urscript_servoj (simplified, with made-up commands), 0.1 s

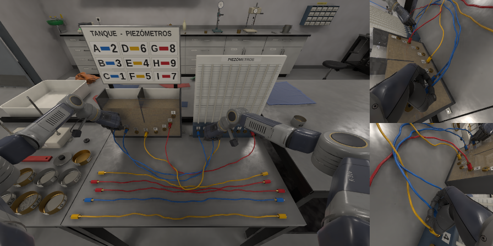R joints 31 82 -101 60 103 -48 -71, 635 -151 45, 34 -23 -91, 8 97 -22, 0, tips 19 39 106, 19 55 109, 7 44 63, -10 43 56, -22 42 51. L joints 47 83 -89 44 116 -65 -107, 653 360 106, 42 16 -89, -8 99 14, 0, tips 17 -39 106, 19 -51 108, 6 -45 65, -10 -42 58, -22 -41 52. Torso joints 553. Base. Head 0 41. Camera 119 1 622, 75 0 -66, 0 -100 0
right: servoj([0.5392, 1.4330, -1.7691, 1.0549, 1.7981, -0.8335, -1.2418])
right: rq_move(255)
right: set_thumb([0.019, 0.039, 0.106])
right: set_index([0.019, 0.055, 0.109])
right: set_middle([0.007, 0.044, 0.063])
right: set_ring([-0.010, 0.043, 0.056])
right: set_little([-0.022, 0.042, 0.051])
left: servoj([0.8250, 1.4485, -1.5526, 0.7727, 2.0310, -1.1354, -1.8641])
left: rq_move(255)
left: set_thumb([0.017, -0.039, 0.106])
left: set_index([0.019, -0.051, 0.108])
left: set_middle([0.006, -0.045, 0.065])
left: set_ring([-0.010, -0.042, 0.058])
left: set_little([-0.022, -0.041, 0.052])
set_torso([0.553])
set_base([0.000, 0.000, 0.0000])
set_head([0.0000, 0.7201])

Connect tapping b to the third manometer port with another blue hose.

right: servoj([0.5630, 1.4298, -1.7744, 1.0980, 1.7633, -0.7839, -1.2439])
right: set_thumb([0.019, 0.050, 0.099])
right: set_index([0.022, 0.041, 0.100])
right: set_middle([0.007, 0.044, 0.064])
right: set_little([-0.021, 0.041, 0.052])
left: servoj([0.8235, 1.4494, -1.5524, 0.7708, 2.0313, -1.1357, -1.8637])
left: set_thumb([0.018, -0.043, 0.103])
left: set_index([0.019, -0.049, 0.105])
left: set_middle([0.006, -0.045, 0.067])
left: set_ring([-0.010, -0.040, 0.061])
left: set_little([-0.021, -0.040, 0.055])
set_base([0.000, 0.000, 0.0003])
set_head([-0.0029, 0.7192])
